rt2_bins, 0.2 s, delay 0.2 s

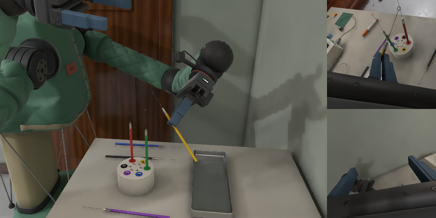R 497 -603 421, 98 -10 -15, -12 -98 -16, 110. L 603 -518 163, -47 -68 -57, -36 73 -58, 5. Camera 649 -1145 493, -10 90 -43, 99 11 0

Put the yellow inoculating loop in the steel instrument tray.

0 128 128 128 128 128 128 0 134 128 122 128 108 107 255
